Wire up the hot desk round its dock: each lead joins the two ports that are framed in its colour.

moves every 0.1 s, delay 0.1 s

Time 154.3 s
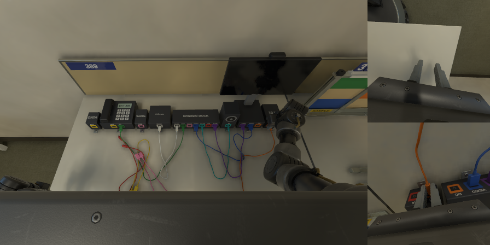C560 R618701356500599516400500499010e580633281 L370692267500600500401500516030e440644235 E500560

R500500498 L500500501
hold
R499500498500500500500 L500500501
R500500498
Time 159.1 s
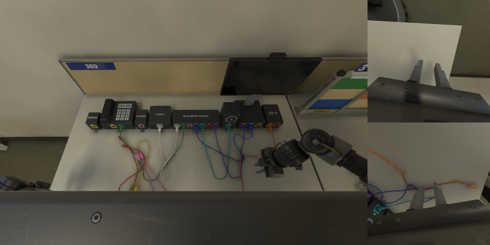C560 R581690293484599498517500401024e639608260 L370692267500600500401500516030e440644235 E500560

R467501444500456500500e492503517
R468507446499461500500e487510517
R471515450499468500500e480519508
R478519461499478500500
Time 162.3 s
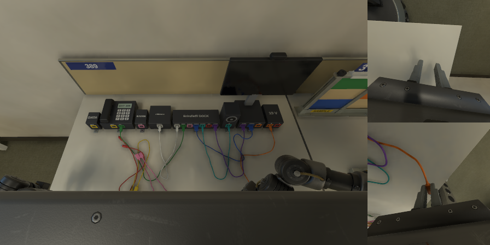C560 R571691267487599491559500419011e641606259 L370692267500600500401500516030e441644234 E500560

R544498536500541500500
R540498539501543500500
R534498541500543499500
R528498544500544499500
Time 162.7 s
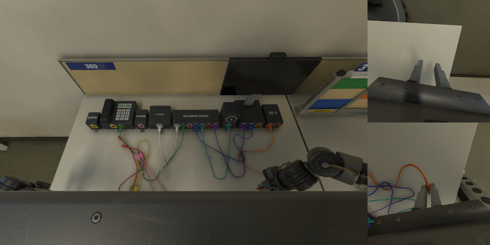C560 R588690282484599499503500400011e649595255 L370692267500600500401500516030e440644235 E500560

R522499547500544500500
R517500549500544500500
R513500551500544499500
R510500553500544499500
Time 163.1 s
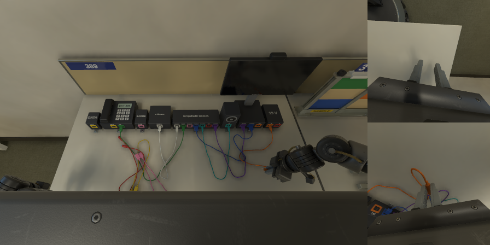C560 R596690302487599509443499418011e647596259 L370692267500600500401500516030e440644235 E500560

R509500555500544499500e483513527
R509501556500541499500
R509501557500537499500
R508504554500532500500
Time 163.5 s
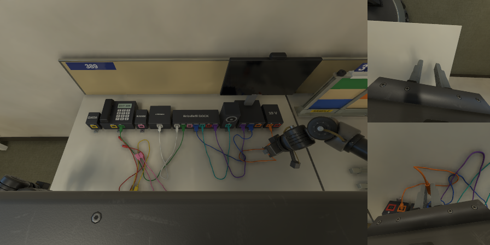C560 R600690325495599514406500466011e639602271 L370692267500600500401500516030e440644234 E500560

R507507550500526500500
R504514543500516500500
R502519535501508499500
R501520525
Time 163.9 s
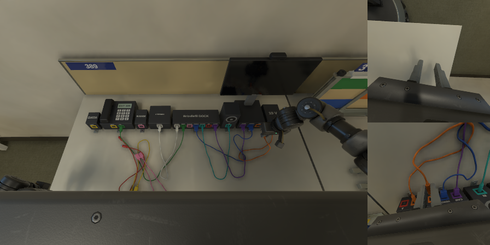C560 R603694345499599514400499498011e628607284 L370692267500600500401500516030e440644234 E500560

R500518515
R500511507
hold
hold
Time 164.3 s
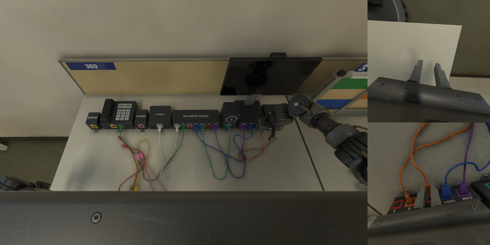C560 R603700351500599515400500499011e624608287 L370692267500600500401500516030e440644234 E500560

hold
R500500502501499500500
R500500505502499500500
R500500505
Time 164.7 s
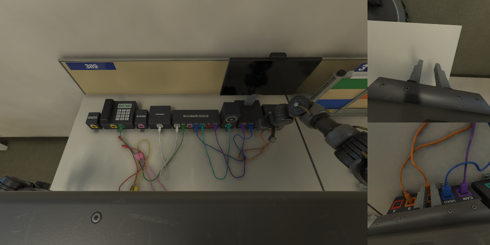C560 R603700351500599516400500498011e624608287 L370692267500600500401500516030e440644234 E500560

R499500505
R499500507
R500500509
R500500511
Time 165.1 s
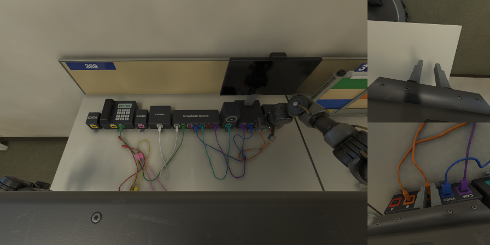C560 R602701354500599517400500498011e622608289 L370692267500600500401500516030e440644235 E500560

R500499514
R500500518
R500500517
R500500514
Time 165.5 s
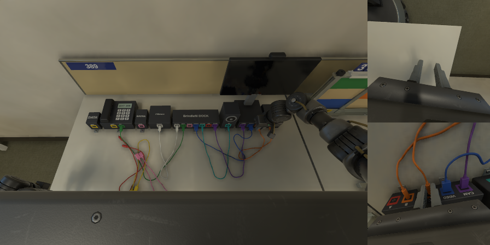C560 R603701357500599515400500497011e619608293 L370692268500600501401500516030e441644235 E500560

hold
R500500509
R500500504 L500500502
R500500500
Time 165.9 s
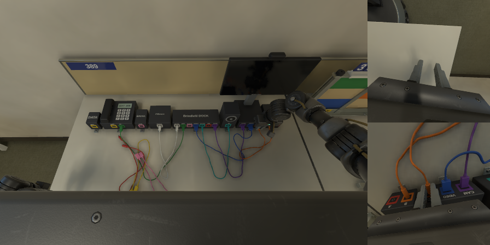C560 R602701357500599515400500498011e620608292 L370692268500600501401500516030e441644235 E500560

R499500498
R500500497 L500500501
R499500498
R500500498
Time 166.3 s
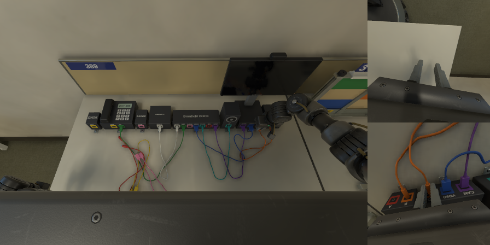C560 R603701355500599517400500498011e621608289 L370692267500600500401500516030e440644234 E500560

hold
R500500497500500501510 L500500500
R500500497500500501508
hold
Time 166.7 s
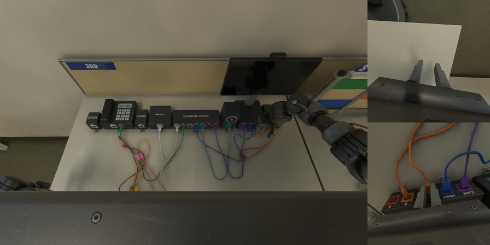C560 R603701355499598518400500498011e622608288 L370692267500600500401500516030e440644234 E500560

L500500499
R500497499500500500512 L502500499500500500486
R500487497 L513499503499498500500
R503477490499501500500 L526496508498496502500
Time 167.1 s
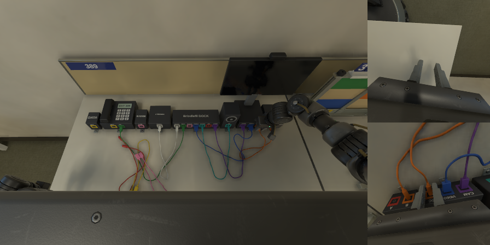C560 R603700355499598517400499498025e623608288 L371692267500600500401500516030e442644233 E500560

R510477473498503500500e526489481 L540494513496492506500
R518482455498505500500e534488469 L553495515495489508500
R522490445497507500500 L561498515498486506500
R521495444497508500500 L562500515503484501500
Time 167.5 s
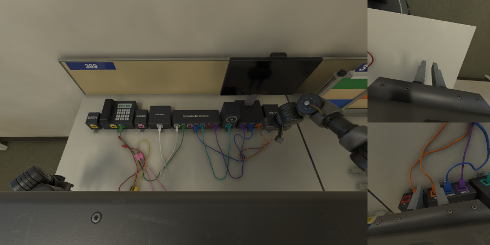C560 R608691342500599515400500503031e635603276 L389690273492599493400492504016e441641213 E500560

R520500444496509501500 L562501518506482495500
R520502446496510501500 L562501519507482490500
R521503446495510501500 L562500520506481492500
R521502445495510501500 L563499520504481496500
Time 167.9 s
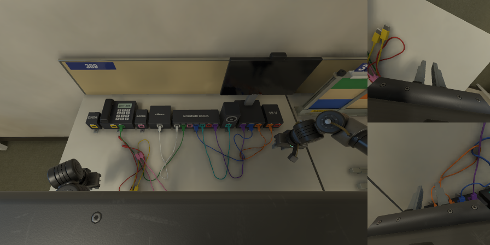C560 R616691319502599510401500517031e646598261 L415690280500600500402500478016e449640210 E500560

R521501444496510501500 L561499518502481498500
R519501444496510501500 L561500517502482498500
R519501445496509501500 L560502518501483498500
R520502446497509502500 L560504518500485498500
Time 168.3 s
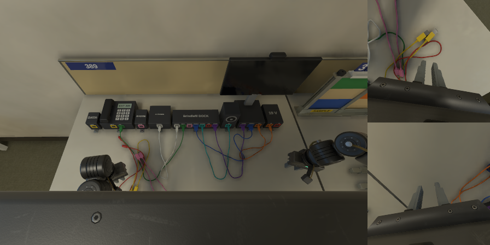C560 R625691296501600504405500531031e654588248 L441690288501600503412503453016e437640210 E500560

R521502448497508501500 L556511517498487500500
R519501451498506501500 L549518514497489501500
R514501462499503501500 L535519510497493501500
R509500474499502501500 L522515507499497500500
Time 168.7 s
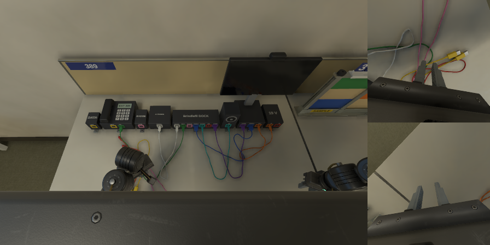C560 R633692274500600500408500540031e659575239 L462695294500600501422500438016e432643224 E500560

R504500487 L510509503
L503503501
hold
hold
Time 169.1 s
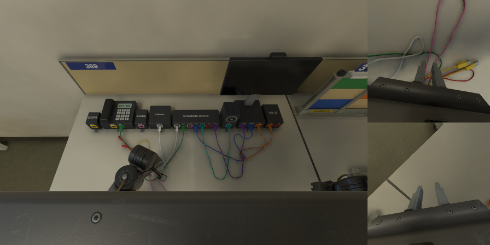C560 R635692270499600500409500541031e660573239 L467698296500600500423500437016e432643226 E500560

hold
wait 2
L499500501
hold
hold
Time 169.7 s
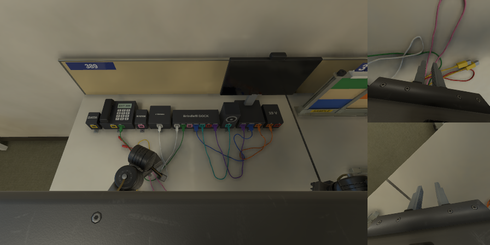C560 R635692270499600500409500541031e660573239 L466698296500600500422500437016e433643226 E500560

hold
L500511500500499500500
L501521500
L501523500
L500518500
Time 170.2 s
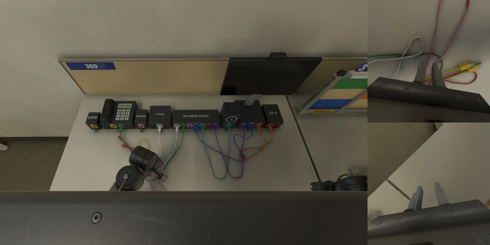C560 R635692270499600500409499541031e660573239 L467704296500600500423500436016e433643226 E500560

L500511500
hold
hold
L499500499500500500484
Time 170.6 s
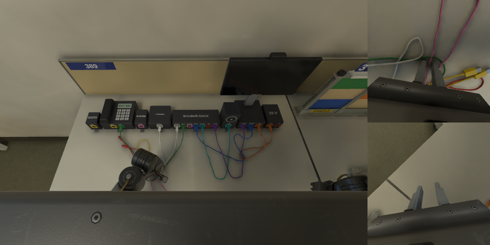C560 R635692270499600500409500541031e660573239 L467708296500600500423500436016e433643226 E500560

hold
hold
hold
hold
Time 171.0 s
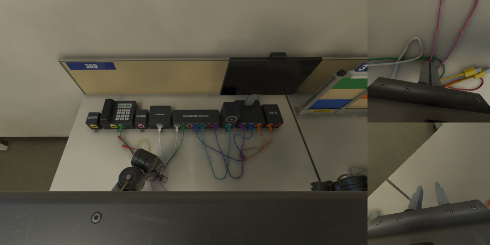C560 R635692270499600500409500541031e660573239 L467708296500600500423500436002e433643226 E500560

hold
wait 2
L502486499
L505472497
L510462493503499498500
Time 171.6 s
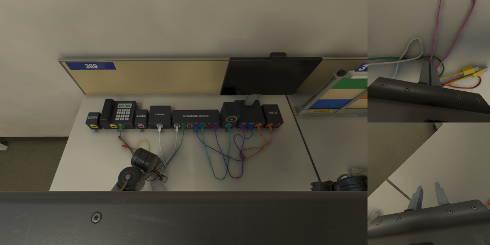C560 R635692270499600500409500541031e660573239 L468702295500600500423501436002e432643226 E500560

L516460488507498496500
L527464480507497494500
L538473473506497493500
L547484468502496493500
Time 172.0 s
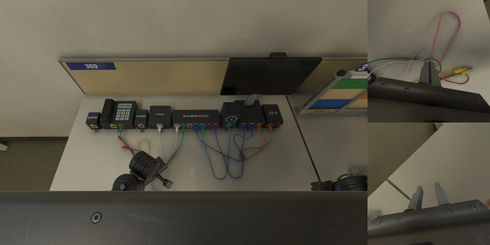C560 R635692270499600500409500541031e660573239 L478688288507599510426512434002e425642223 E500560

L550495466498495495500
L551506466495495499500
L550516466494496502500
L544524470494496505500
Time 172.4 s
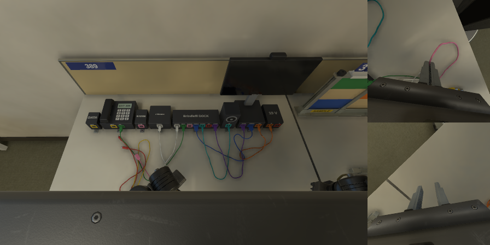C560 R635692270499600500409500541031e660573239 L499689274508599506431510429002e427643232 E500560

L535528476494497507500
L523529485495498506500
L512529492497499504500
L506526496
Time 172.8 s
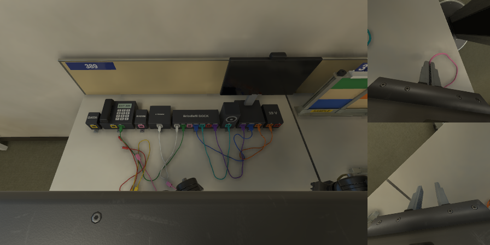C560 R635692270499600500409499541031e659573239 L509701267500600499433499426002e438644236 E500560

L503522497
L502513499
hold
hold
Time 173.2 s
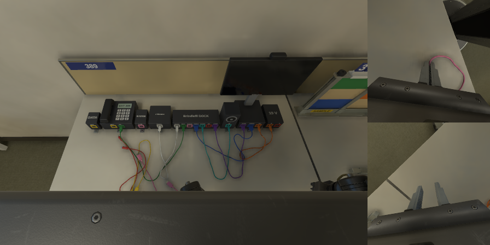C560 R635692270499600500409500541031e660573239 L510707266500600499433499426002e439644237 E500560

hold
L499500500500500500513
hold
hold
hold
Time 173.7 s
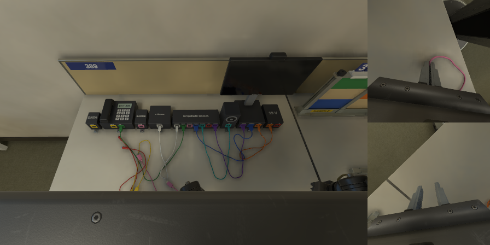C560 R635692270499600500409500541031e660573239 L510707266500600499433499426013e439644237 E500560

L500498499
L500488500
L499477501501500501513
L491470507505499505500
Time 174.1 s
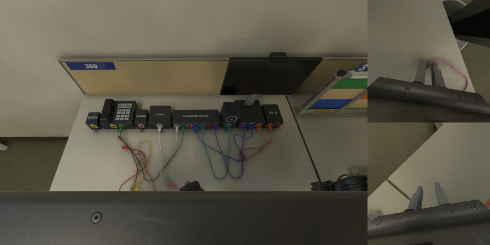C560 R635692270499600500409499541031e660573239 L510704266500600500433499426022e438644237 E500560

L481469514508498509500
L469476524511497513500
L461485531513496515500e484493543
L460499532513496515500
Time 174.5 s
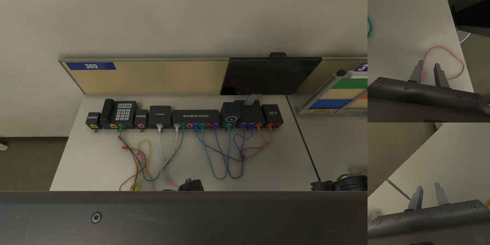C560 R635692270499600500409499541031e660573239 L501693273486598512435500424028e432642253 E500560

L465510527511496513500
L474514519507498509500
L483511513503499504500
L491506506
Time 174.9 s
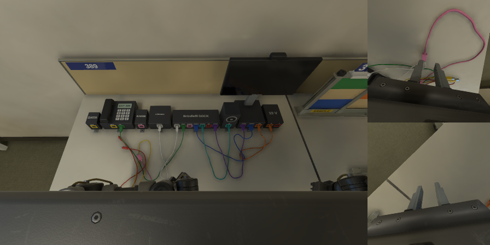C560 R635692270499600500409500541031e660573239 L488696283470592524438500421028e427640262 E500560

hold
hold
hold
hold
L505509507499498500500
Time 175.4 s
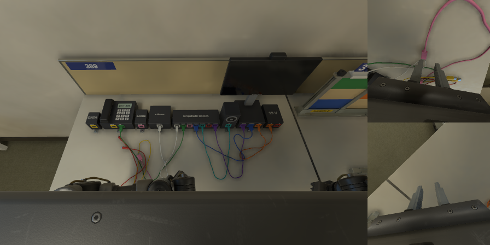C560 R635692270499600500409499541031e660573239 L487697284470592524439500421028e426640262 E500560

L509519512499496500500
L507523509499496499500
L503521503
L500514500
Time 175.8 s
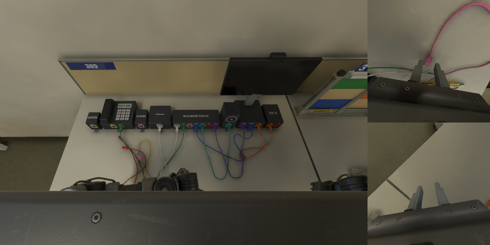C560 R635692270499600500409499541031e660573239 L489705287469593521442499418028e431641261 E500560

hold
hold
hold
L500500500500500500472
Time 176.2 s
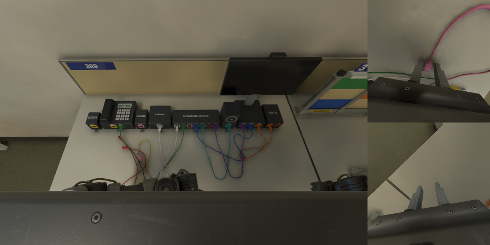C560 R635692270499600500409500541031e660573239 L489707287469593522442500418028e431641261 E500560

hold
hold
hold
hold
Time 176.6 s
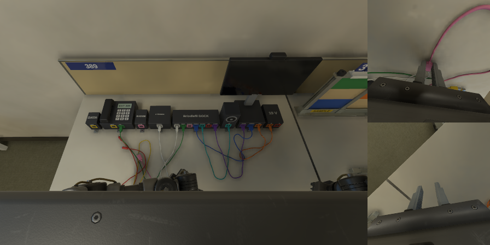C560 R635692270499600500409500541031e660573239 L489707287469593522442500418015e431641261 E500560

hold
L500485500
L501470502500502500500
L504461511500508500500
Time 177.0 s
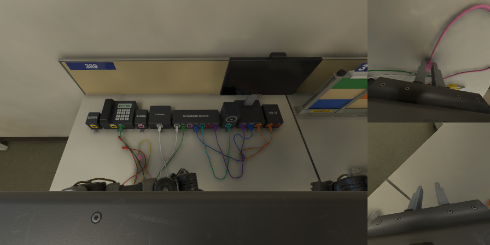C560 R635692270499600500409499541031e660573239 L489701287470593522441500419015e430640262 E500560

L508461521500514501500
L515472537500521501500
L520487550500526501500
L522496556500529500500
